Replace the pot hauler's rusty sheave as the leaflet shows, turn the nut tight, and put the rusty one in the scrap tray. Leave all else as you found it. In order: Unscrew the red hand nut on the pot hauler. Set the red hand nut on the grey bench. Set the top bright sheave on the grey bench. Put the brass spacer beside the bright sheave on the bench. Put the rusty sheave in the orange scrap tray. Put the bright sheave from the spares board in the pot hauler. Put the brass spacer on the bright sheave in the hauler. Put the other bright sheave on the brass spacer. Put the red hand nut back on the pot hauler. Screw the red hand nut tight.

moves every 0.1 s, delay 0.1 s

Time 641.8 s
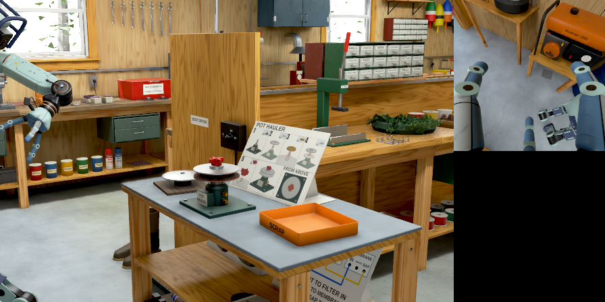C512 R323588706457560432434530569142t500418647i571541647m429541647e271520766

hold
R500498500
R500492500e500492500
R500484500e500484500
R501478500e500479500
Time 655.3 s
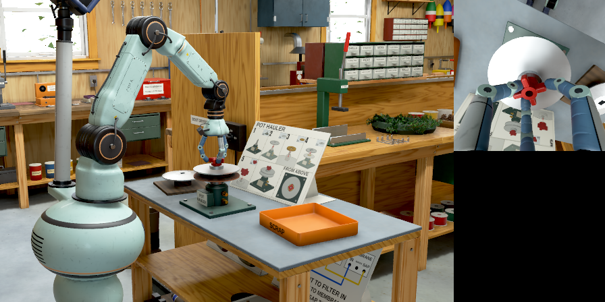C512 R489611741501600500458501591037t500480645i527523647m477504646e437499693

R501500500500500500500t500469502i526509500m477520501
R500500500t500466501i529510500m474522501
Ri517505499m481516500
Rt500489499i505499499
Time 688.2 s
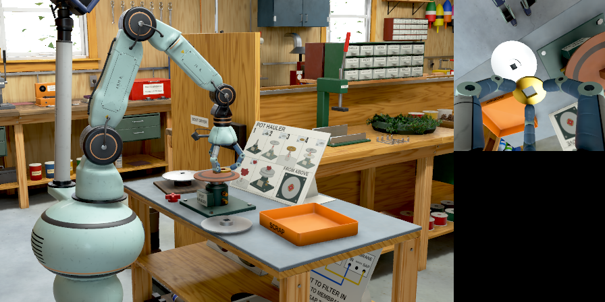C512 R496612696500600501543499590048t500468634i527516634m472516634e433493675

R503546478
R501551487
R501549494
R500542498i496499498
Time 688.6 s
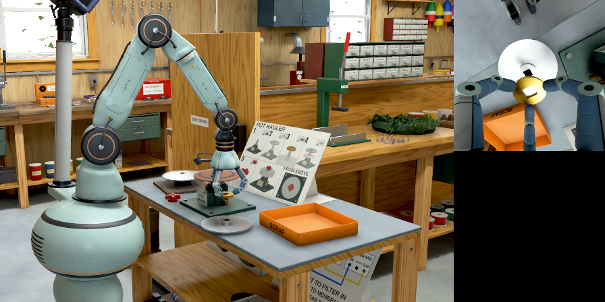C512 R497631686500600501543499590048t500468634i527516634m472516634e447499676

R499532500
R499522501
R500515501
R500511500
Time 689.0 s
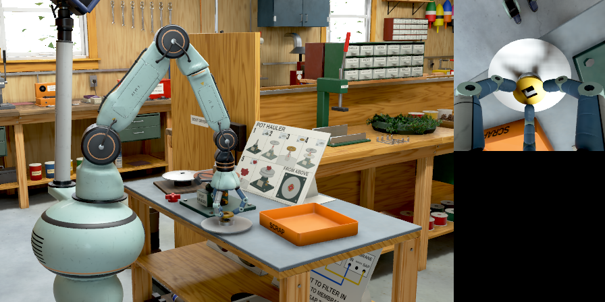C512 R497646685500600500543500590048t500468633i527516634m472516635e458506678

R500506500
hold
hold
Rt500502499i497499499m504498498
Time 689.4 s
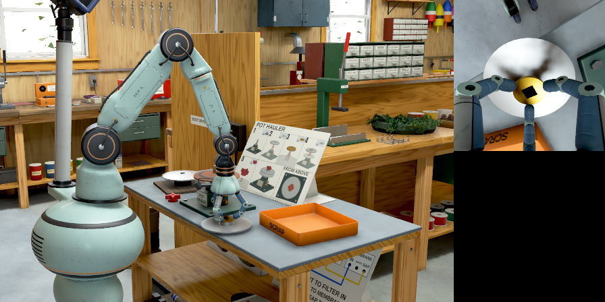C512 R498649686500600500543500590048t500468634i527517634m472516634e460508679

R500500500t500501500i499500500m501499500
Rt500499501i501501501m499501501
Rt500497504i503502504m497502504
Rt500494507i505503507m495503507
Rt500494508i506503508m492504510
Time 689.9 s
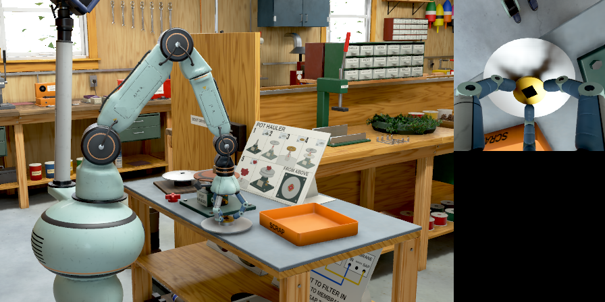C512 R498649686500600500543499590051t500467635i528517636m471517636e460508679

Rt500495505i505502505m495502505
Rt500496503m498501502
Rm501500499
Rt500500499
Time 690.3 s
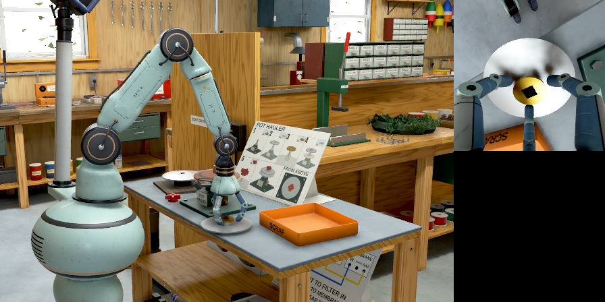C512 R498649686500600500543500590065t500460643i535521643m464520644e460508679

Rt500501499
Rt500499500
R500499500t500499501
R500492500
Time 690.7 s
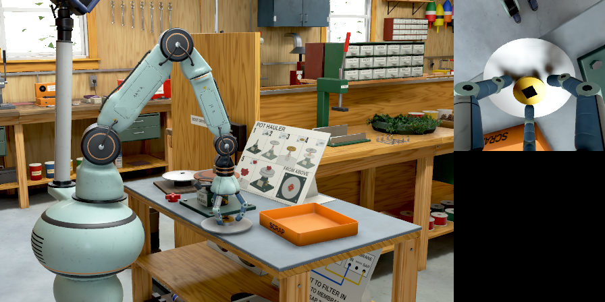C512 R498649686500600500543500590065t500460643i535521643m465520643e460508679

R500485500
R500484500
R500487500
R500493500
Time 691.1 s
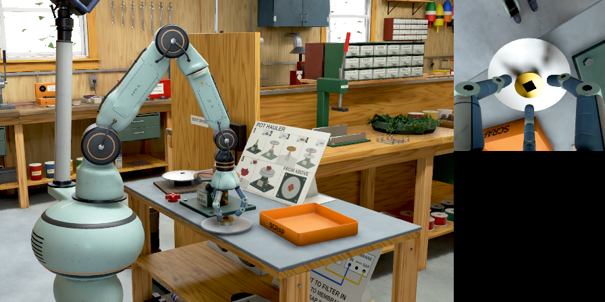C512 R497644686500600500543499590066t500459644i535521643m465520643e456505678

hold
hold
R500500500i501500500m499500500
Rt500490502i510505502m491505502
Rt500466501i530517502m470517502
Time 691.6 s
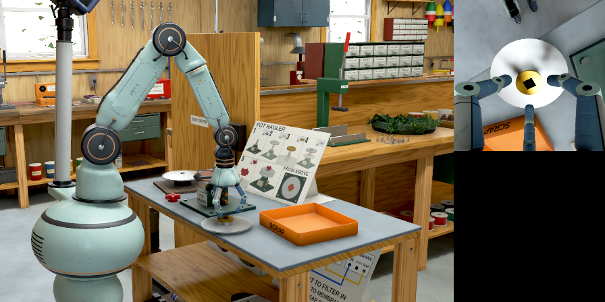C512 R497642685500600500543500590066t500459644i535521643m465520643e455504677

Rt500446492i548528493m452528493
Rt500447483i547527485m453527485
Rt500466483i533519483m467519483
Ri516509488
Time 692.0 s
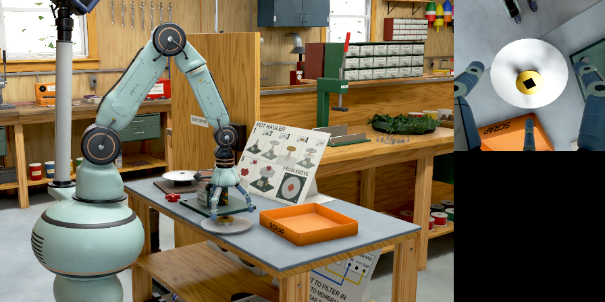C512 R497642685500600500543500590142t500407638i580546640m420546640e455504677

Rt500490492
Rt500494494
hold
R500498500
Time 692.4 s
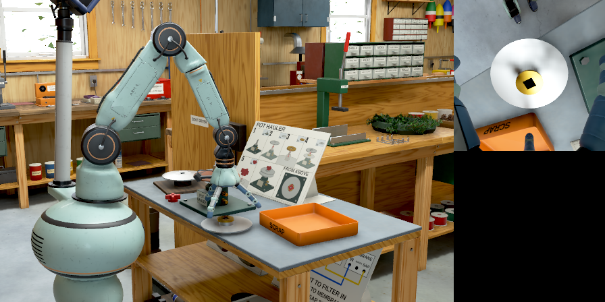C512 R497642685500600500543500590142t500391628i595555629m405555629e455504677

R500490500
R500479500t500505504i495497504m505497503
R500464500
R500454502i495497503
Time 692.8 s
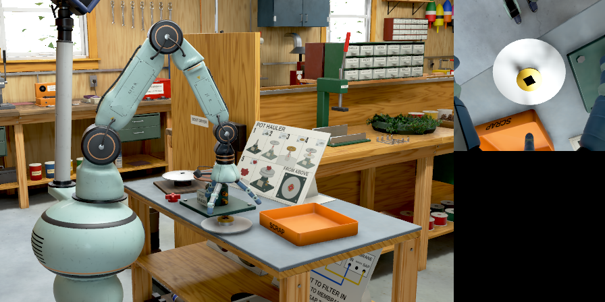C512 R498637686500600500543499590142t500392628i595555629m406554630e451502677

R499449509t500505504i495497503m504498502
R498451517t500502501i499500500m501499501
R496458529t500505503i496498503m505497504
R495466539t500499500i499500501m501500501
